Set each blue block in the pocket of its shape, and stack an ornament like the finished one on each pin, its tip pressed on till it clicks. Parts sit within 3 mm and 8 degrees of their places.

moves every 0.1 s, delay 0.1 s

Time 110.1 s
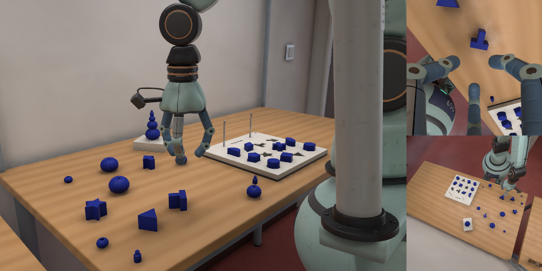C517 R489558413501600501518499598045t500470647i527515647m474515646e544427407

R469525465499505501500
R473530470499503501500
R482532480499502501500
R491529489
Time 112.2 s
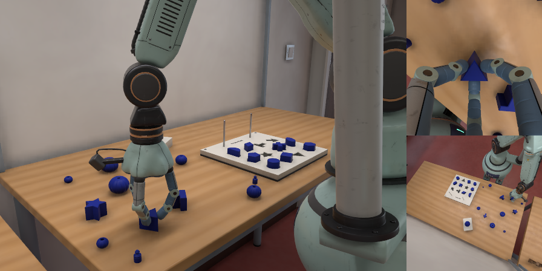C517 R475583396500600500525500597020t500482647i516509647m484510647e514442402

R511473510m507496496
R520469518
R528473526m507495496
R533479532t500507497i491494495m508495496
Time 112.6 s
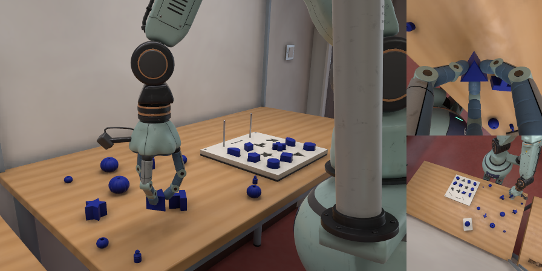C517 R479572400499600500525500597019t500483646i515508647m484510646e525435404

R536484534t500508496i490494494m509494495
R538488535i489493494m510494495
R539492536
R539494537
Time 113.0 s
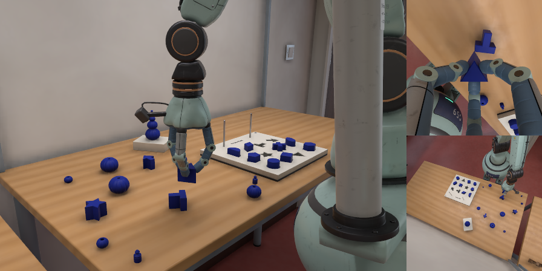C517 R494564415499600499525501597018t500483646i514508646m484509646e541428408

R538496536
R538497536
R539498537
R539499538
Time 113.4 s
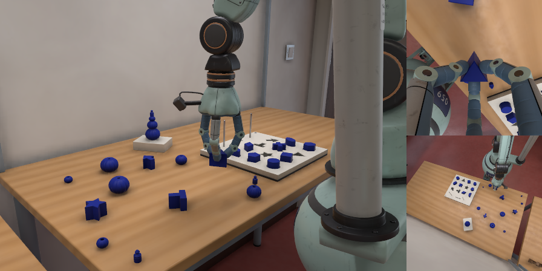C517 R509562428499600499525501597018t500483646i514508646m484509646e552425410

R538500537
R539500537
R540500538
R539501537
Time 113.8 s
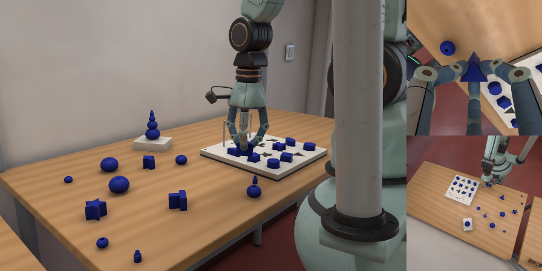C517 R528562446499600499525501597018t500483646i514508646m484509646e557424412

R539503537
R538504537
R539504538
R539505538
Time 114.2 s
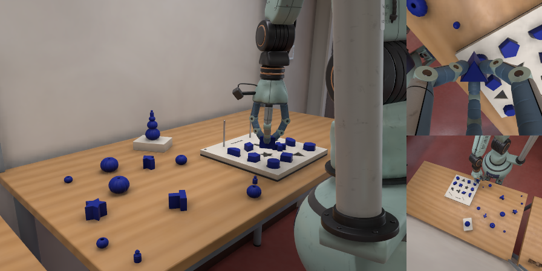C517 R545563462499600499525501597018t500483646i514508646m484509646e558425418

R539507538
R539510537
R537514535
R534517533
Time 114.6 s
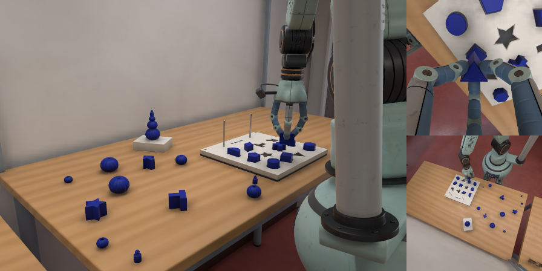C517 R562565478499600499525501597018t500483646i514508646m484509646e562429431

R525521525
R515522515
R507514507
hold
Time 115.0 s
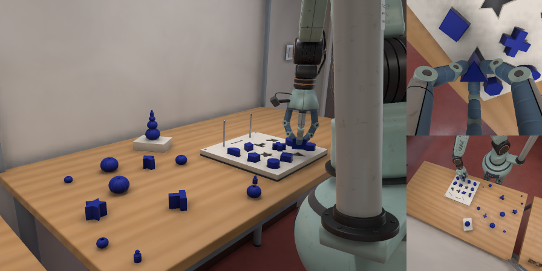C517 R573574488499600499525501597018t500483646i514508646m484509646e565436444

hold
hold
R499503501
R498506502500499500500
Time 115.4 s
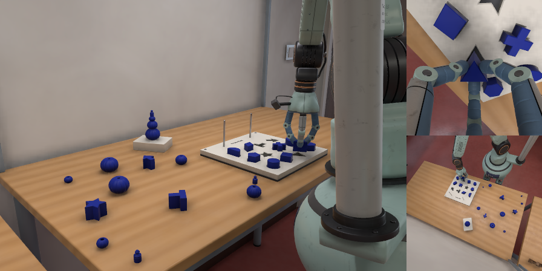C517 R573575489500600500525500597018t500483646i514508646m484509646e566436445

R499507502
R500506501
R500506500
R500507500
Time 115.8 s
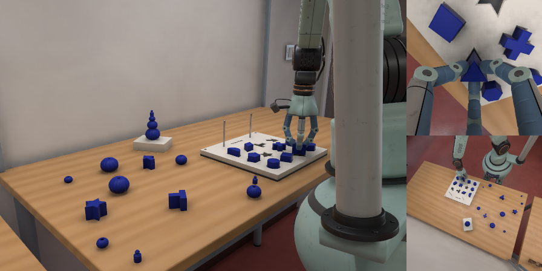C517 R573577489500600500524500597018t500483646i514508646m484509646e565438448

R500508500
R500508500
R500506500
R499504500
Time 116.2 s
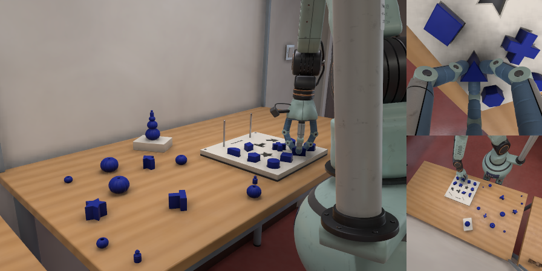C517 R573581489500600500524500597018t500483646i514508646m484509646e565440450

R499503500
R500501500
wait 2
Rt500506497i493495496m508496496
R500500500t500502499i497498499m503499499
Rt500499500i501501500m499501500
Rt500497500i503502500m497502500
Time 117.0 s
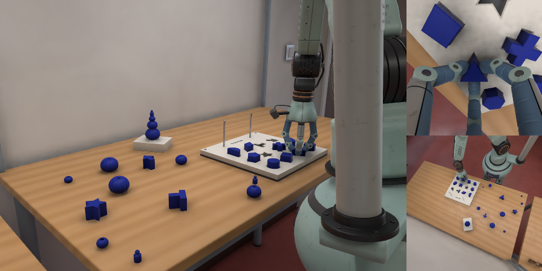C517 R573581489500600500524500597019t500483646i515508646m484510646e565441451

Rt500495500i504502500m496502500
R500498500t500484500i515509500m486508500
R500487500t500486500i513508500m489506500
R498475498i509506500
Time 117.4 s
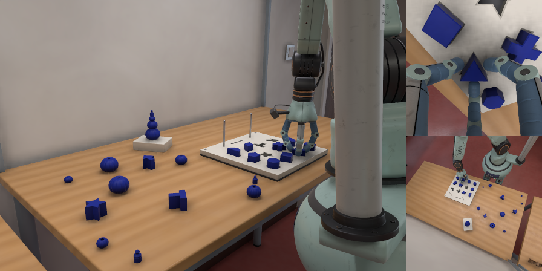C517 R573581489500600500524500597039t500472646i523513646m476514646e565440451

R487467491t500497500
R475465483500501500500
R465471477500503500500
R459479473500504500500
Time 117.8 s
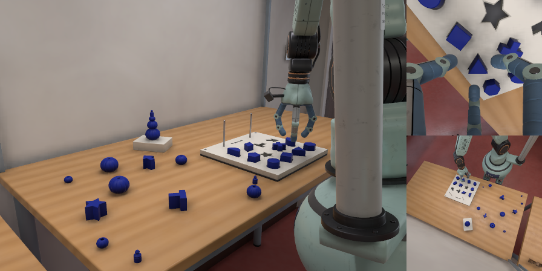C517 R566567485500600501526499597051t500466646i529517646m471517646e563432438

R455485471499504500500
R454488470499505500500
R454492469499505501500
R454494469499505501500
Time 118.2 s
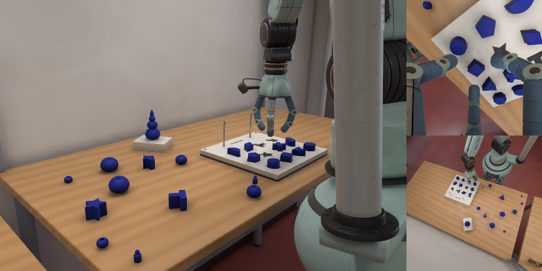C517 R546560472501600501532499595051t500466646i529517646m471517646e558427423

R454496470499505501500
R453497471499505501500
R452498469499505501500
R453498469499505501500
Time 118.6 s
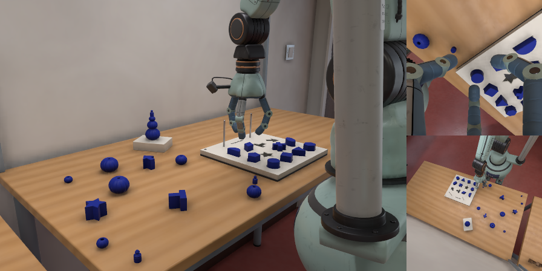C517 R526558459501600500539499592051t500466646i529517646m471517646e555425416

R453499470499505501500
R452500470499505501500
R452501470499505501500
R453501469499505501500
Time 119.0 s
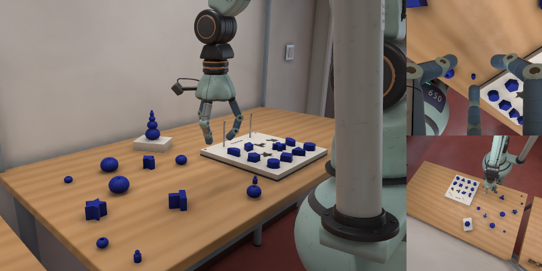C517 R505558445501600501546499589051t500466646i529517646m471517646e550426414

R453502469499505501500
R452502469500505501500
R452504470499504501500
R452505470499504501500
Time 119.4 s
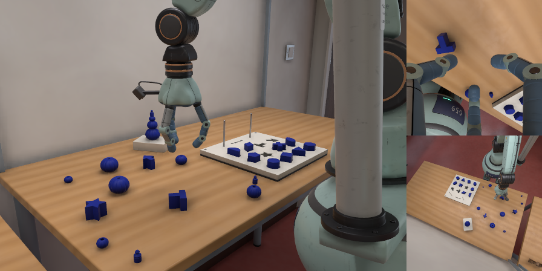C517 R485558432501600501552499585051t500466646i529517646m471517646e540429413

R452506470499505501500
R452508469499505501500
R454510470499505501500
R453513470500505501500
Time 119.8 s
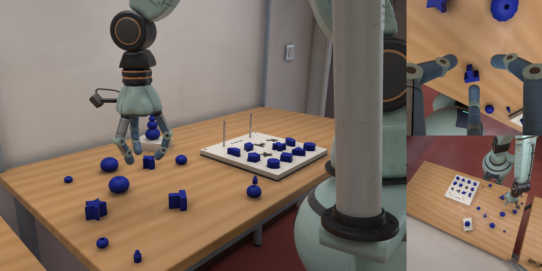C517 R465561419501600500558499582051t500466646i529517646m471517646e527435411

R455518472500504501500
R459524474499503501500
R470527481499502501500
R483527489
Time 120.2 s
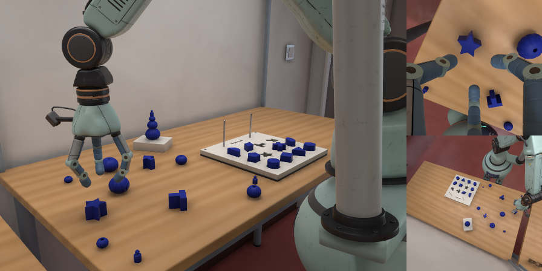C517 R447570407501600500562499578051t500466646i529517646m471517646e512445406

R493517496
R498506499
R500501500
hold
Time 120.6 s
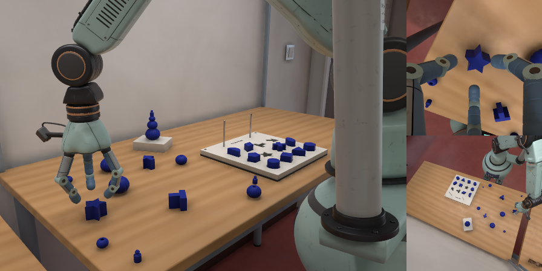C517 R444575405500600500563500578051t500466646i529517646m471517646e506451405

R500501500t500504500i496497500m503498500
R499505500
R499509500t500504500m503498500
R498513501t500504500i496498500m503498500
R498514500t500504500i496498500m503498500
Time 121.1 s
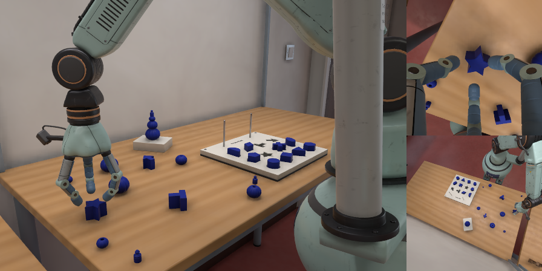C517 R444577405500600500563500578044t500470646i525515646m473515646e505452405

R500513500t500504500i496498500m503498500
R500509500t500504500i496498500m503498500
R500504500t500504500i496498500m503498500
Rt500504500i496498500m503498500
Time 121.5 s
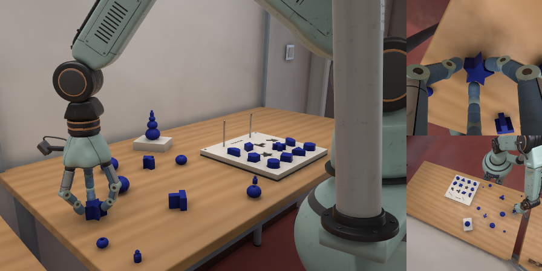C517 R443583405500600500563500578035t500475646i521512646m477513646e502455405

Rt500504500i496497500m503498500
Rt500499500i501500500m504498500
R500499500t500502499i497498498m503499499
R501492501t500506497i492495496m507496497
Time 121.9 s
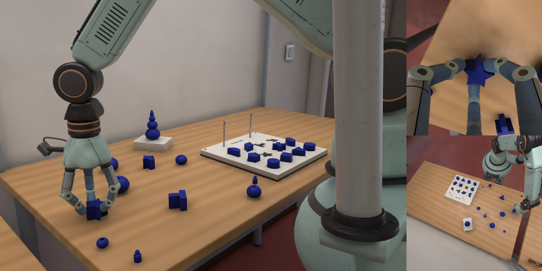C517 R443583405500600500563500578030t500477647i519511647m479512647e502455405

R503482502
R511473508
R520469516
R530472523500499500500t500506498
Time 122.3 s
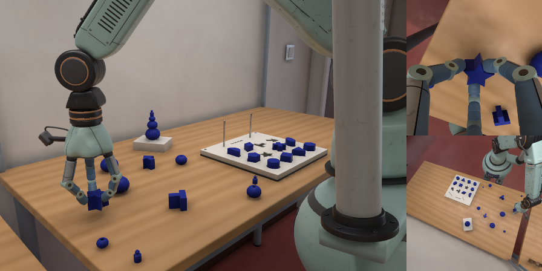C517 R445576407500600500563500578028t500478646i518510646m480512646e506450406

R536478528500498500500t500507498i492496497m507495497
R539484531500497499500i491495496m508494496
R540488531500497499500t500508497i490494496m509494496
R541491532501497499500
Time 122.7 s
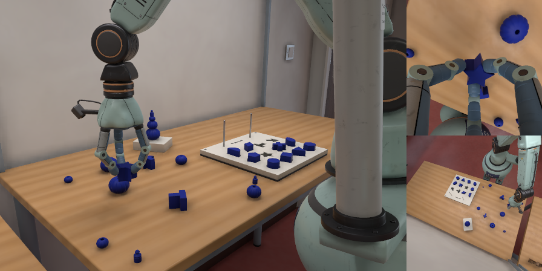C517 R460566418499600500560501580027t500478646i518510646m480511646e520439411

R541494532501497499500
R542496532500497499500i491495496
R541497532
R542497533500498499500
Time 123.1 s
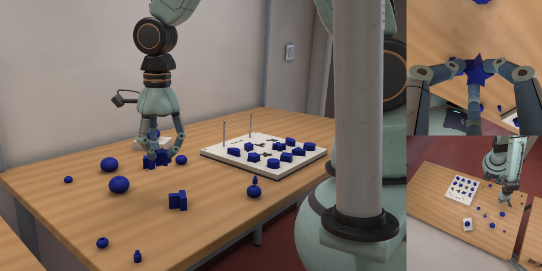C517 R478563432499600500557501582027t500478646i517510646m480511646e532433415

R541498532501497499500
R541500532501497499500
R541501532501497499500
R540501532500497500500
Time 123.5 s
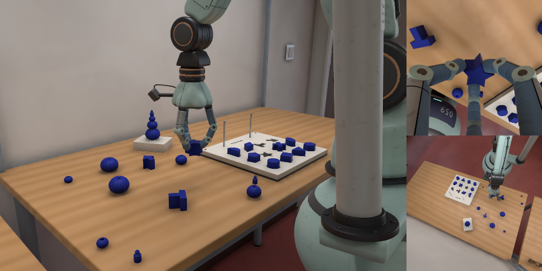C517 R496562446500600500554501584027t500478646i517510646m480511646e541430418

R541501532
R542502533501498499500
R541503533501497499500
R540504532501497499500
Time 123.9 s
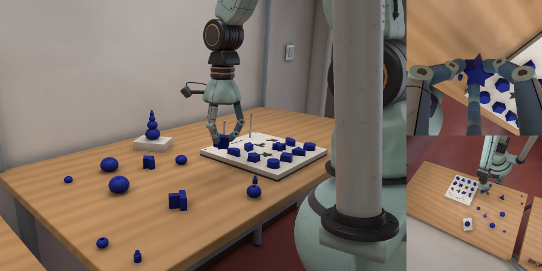C517 R514562460499600499551501586027t500478646i517510646m480511646e548429422

R541505533501497499500
R541507533501497499500m509493496
R540509533501498499500
R539513532500498499500
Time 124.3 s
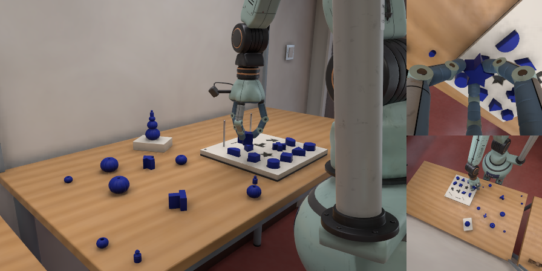C517 R532564474499600500547501588027t500478646i517510646m480511646e552430428

R535517528500498499500
R526521521
R515521513
R507514506
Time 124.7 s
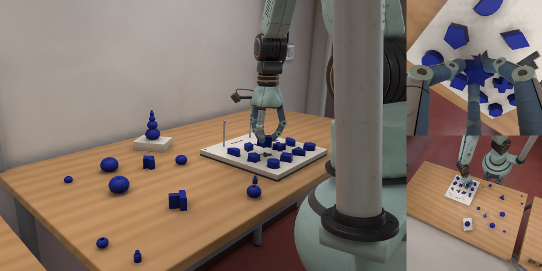C517 R547571485500600499544501590027t500478646i517510646m480511646e555435440

R502505502
hold
hold
R499502501501502500500
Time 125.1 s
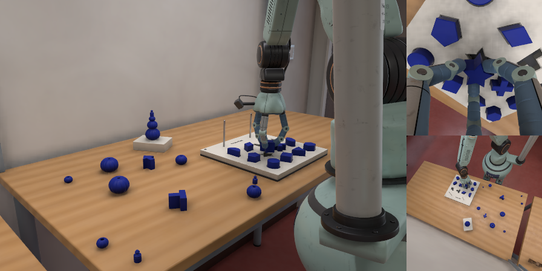C517 R549575487500600500544500590027t500478646i517510646m480511646e554437443

R499505502500505500500
R499506502500504500500i492494496m509493495
R499506502
R500506500
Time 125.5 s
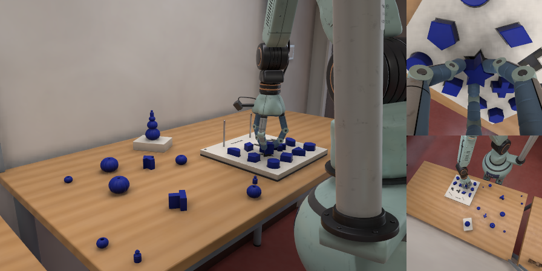C517 R548577488500600500549500587027t500478646i517510646m480511646e554438444

R500507500
R500508500
R500508500
R500506500
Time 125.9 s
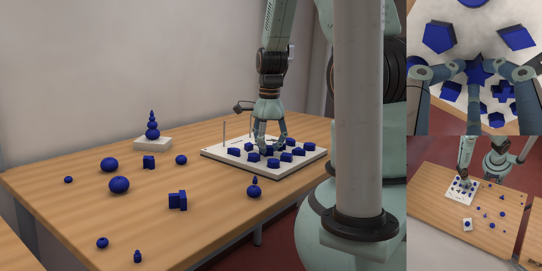C517 R548580488500600500549500587027t500478646i517510646m480511646e553440447

R500504500
R500502500
hold
hold
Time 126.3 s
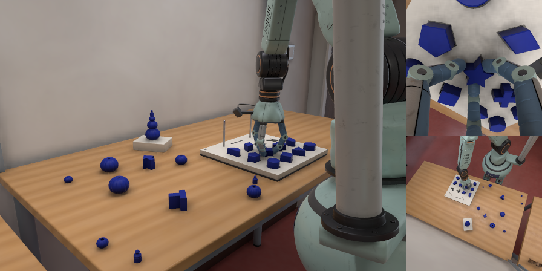C517 R548581488500600500549500587028t500477646i518510646m479511646e553441448

Rt500504498i496497498m504497498
R500500500t500499500i499500500m501500500
Rt500498500i502501500m498501500
Rt500496500i504502500m497502500
Rt500490500i511506500m491505500
R500498500t500488500i512507500m489506500
R500489500m493504500
R498478500t500496500
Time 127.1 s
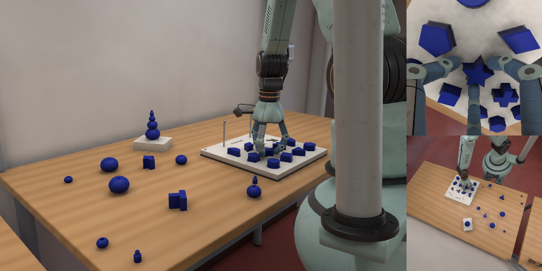C517 R548581488500600500549500587042t500470646i524514646m474514646e553441448

R487470497500497500500m500501500
R474468495500492500500
R461473494499485500500
R454482494499479500500
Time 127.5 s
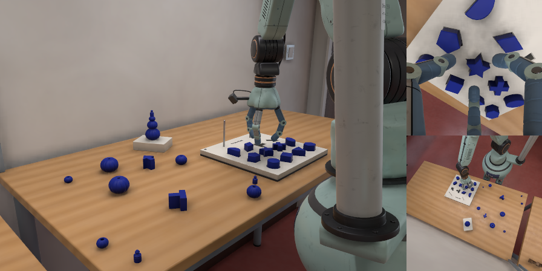C517 R542569487500600501544499590055t500464646i531518646m469518646e553434438

R451490493500477500500
R449493493500477500500
R449496492499477501500
R449498492499476501500
